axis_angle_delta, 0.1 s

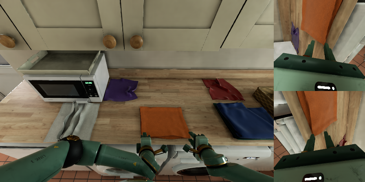R 357 -306 963, 77 -1 -64, 64 2 77, 32. L 355 -43 960, 78 0 -63, -63 -3 -78, 33. Base. Head 0 46. Camera 95 0 1606, 70 0 -72, 0 -100 0

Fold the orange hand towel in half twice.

right position: -1.0 -0.5 3.1; rotation: -0.47 0.74 0.48 6.1; gripper: 3.9
left position: -1.2 0.7 3.2; rotation: -0.42 0.77 0.48 5.9; gripper: 4.3
base: 0.0 0.0 0.0
